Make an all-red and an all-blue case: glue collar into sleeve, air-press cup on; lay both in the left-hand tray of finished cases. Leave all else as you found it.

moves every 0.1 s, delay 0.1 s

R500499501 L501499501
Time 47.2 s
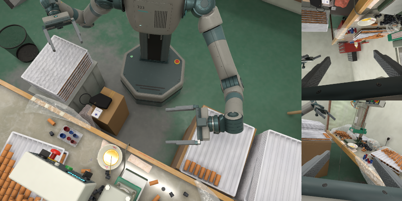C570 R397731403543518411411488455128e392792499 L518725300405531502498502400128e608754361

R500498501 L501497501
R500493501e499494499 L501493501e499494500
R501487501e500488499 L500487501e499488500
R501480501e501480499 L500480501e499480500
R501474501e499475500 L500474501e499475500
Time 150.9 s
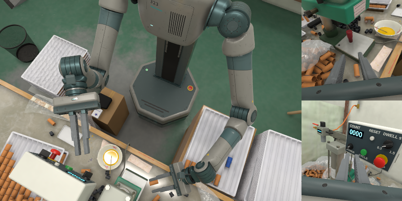C570 R451663263517518403401500483014e438729360 L503766239422559478473500596038e609738319

hold
L493500499
R499499502 L484502497
L469504493
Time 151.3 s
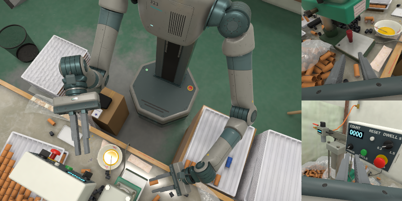C570 R451663263517518403401500483014e438729360 L503766239422559478473500596038e609738319

L457506490
L450507488
L449507488
L456505490
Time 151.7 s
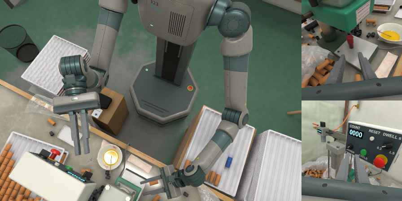C570 R451663263516518403401500483014e438729360 L491769235422559479473500596038e598739315

L465503492
L477502495
L485500497
L493500499
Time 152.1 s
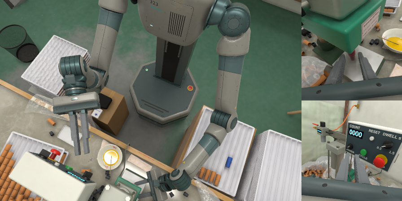C570 R451663263516518403401500483014e438729360 L478771232422559479473500596038e585738312

hold
hold
hold
hold
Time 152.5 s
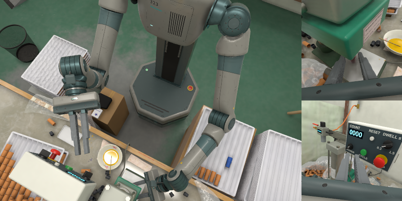C570 R451663263517518403401500483014e438729360 L476771231422559478473500596038e583737311

hold
L500498501
hold
hold
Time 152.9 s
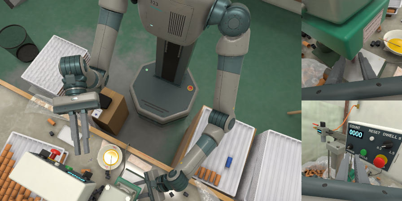C570 R451663263517518403401500483014e438729360 L476771231422559478473500596038e583737311

L500498501500500500481
hold
hold
L500499501
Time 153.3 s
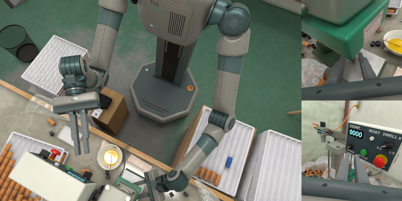C570 R451663263517518403401500483014e438729360 L476771231422559478473500596038e583737311

hold
hold
hold
hold
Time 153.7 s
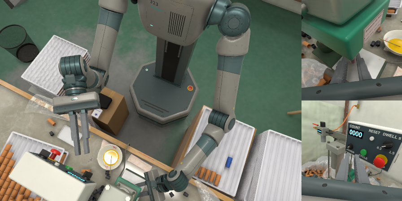C570 R451663263517518403401500483014e438729360 L476771231422559478473500596024e583737311

R500502502 L501498502500500500494
R501509504 L503496502
R503522507 L510493504
R504537510501499501500 L521489506
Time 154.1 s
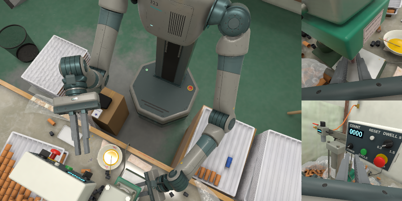C570 R451664264517518403401500483014e438730361 L477771231422559479473500596023e584737311

R506551513505497502536 L534487510498501500500
R507561514510495503500e498525531 L546486513496502500500
R508565514516492504500e492516525 L554485518487508501500
R508566514520490504500e487508518 L559483521475515502500
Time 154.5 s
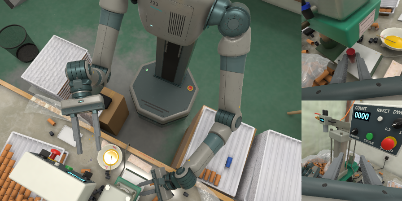C570 R453679267519522404402499481050e438739370 L486767233422559478473502596023e593738313

R506556512519490504500 L559482523464522503500e571496526
R504540510514493503500 L553483522459524503500e565494526
R502525507510495502500 L547484521458524503500e554494526
R501515505506497501500 L543485521459524503500e542497526
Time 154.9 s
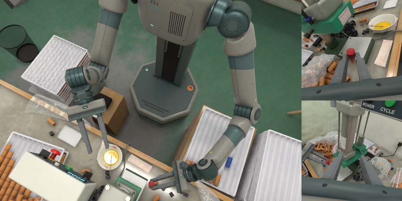C570 R455700271527543414405500470050e434741376 L507761241415547476496540592023e621737324

L542485521459524503500e530503528
R500503502 L542484521459524503500e513515533
L544484522458524502500e495527536
L549486525455526501500e487529535
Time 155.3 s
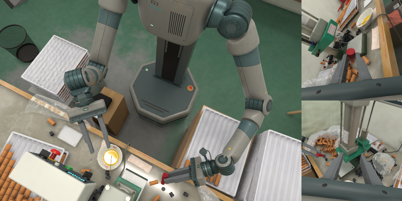C570 R455703271528547416405500468050e433741376 L520757247409536480514573567023e629737332

L554489529452527499500e486525530
L561501530454525490500e506509525
L565513531458520479500e530494525
L569526529464512467500e551480529
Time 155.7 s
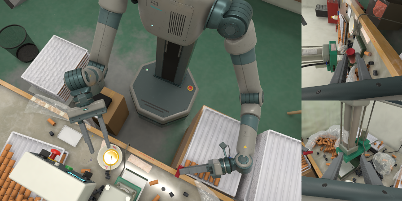C570 R455703271528547416405500468050e433741376 L538753256405530490528595514023e627746343

L571535528468506460500e559473535
L572538526470502457500e558471542
L572538525470500456500e551472547
L573536523470500456500e541477551
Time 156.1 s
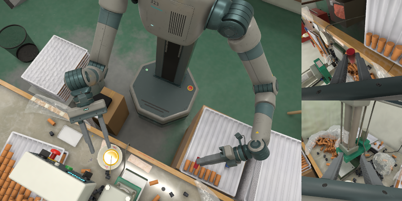C570 R456703271528547416405500468050e433741376 L561764265423561481564573476023e645738356

L571533522471499457500
L563530517474499462500
L551526512479499468500
L532520505486499479500
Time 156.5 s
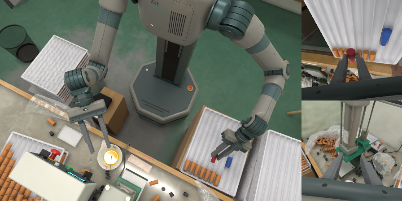C570 R455703272528547416405500468050e433741376 L585776273460581457589523460023e656732374

L515514500493499488500
L504508498
hold
hold
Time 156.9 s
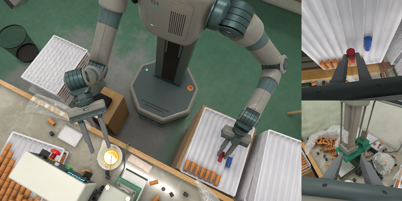C570 R455703271528547416405500468050e433741376 L593782274476581447591500459023e655734381

hold
hold
L500504501
L500510501
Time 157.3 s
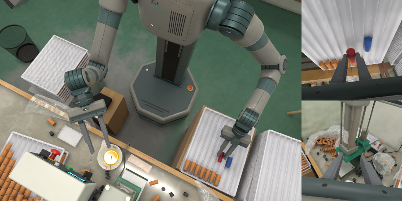C570 R456703271528547416405500468050e433741376 L593782273476581447591500459023e655734381

L500518501
L501521501
L500518501499501500500
L500512501
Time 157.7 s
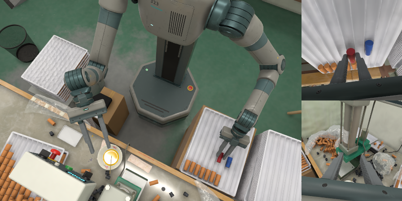C570 R455703271528547416405500468050e433741376 L593787273476581447591500459023e653736382

L500505501
L500502501500500500500
hold
hold
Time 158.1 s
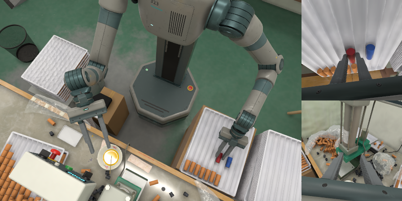C570 R455703271528547416405500468050e433741376 L593791273476581446591500458023e652736383

hold
hold
hold
L500498501500500500510
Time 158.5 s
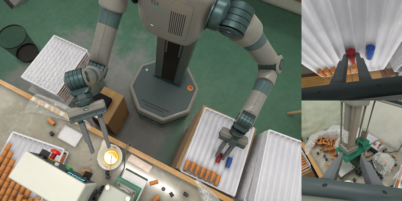C570 R455703271528547416405500468050e433741376 L593791273475581446591500458023e652737383

L500498501500500500506
hold
hold
L500496501
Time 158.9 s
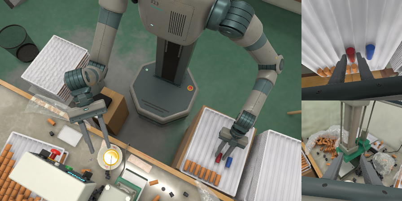C570 R455703271528547416405500468050e433741376 L593791273475581447591500458029e653736383

L500492502
L500484503
L501474504
L501463504499501500500
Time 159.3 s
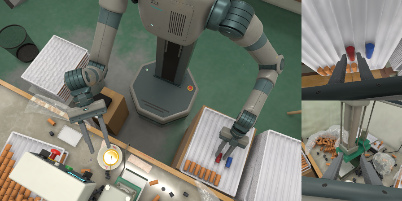C570 R455703271528547416405500468050e433741376 L593789273476581447591500458029e653736383

L500454503498502501500
L499447501496503502521
L497443498494505503500e520477493
L496447497493506504500
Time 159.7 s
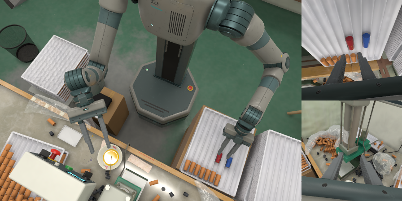C570 R455703271528547416405500468050e433741376 L594775274474580445590500457049e658731382

L496457497494505503500
L497472499496504502500
L498485500
hold
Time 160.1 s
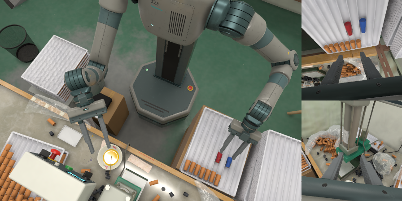C570 R456703271528547416405500468050e433741376 L593760273468575442588500452050e663725380

hold
hold
hold
hold
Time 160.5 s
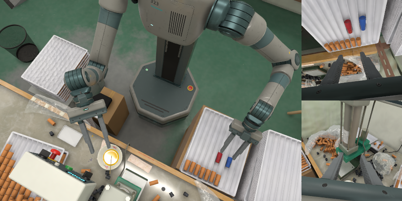C570 R455703271528547416405500468050e433741376 L592759273467574442587500451050e663724380

hold
hold
hold
hold
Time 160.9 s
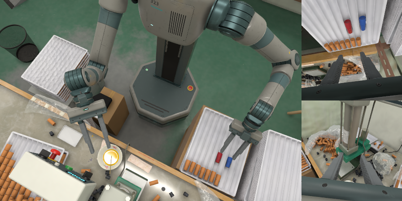C570 R455703271528547416405500468050e433741376 L592759273467574442587500451050e663724380

hold
hold
hold
hold
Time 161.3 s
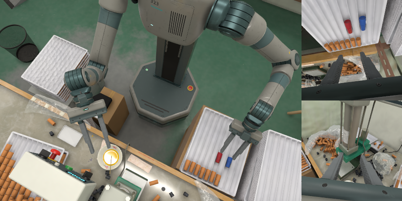C570 R455703271528547416405500468050e433741376 L592759273467574442587500451050e663724380

hold
hold
hold
hold
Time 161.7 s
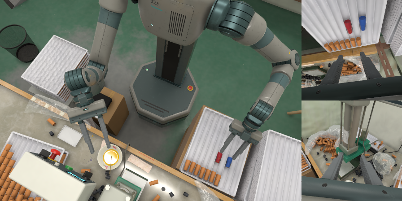C570 R455703271528547416405500468050e433741376 L592759273467574442587500451050e663724380

done
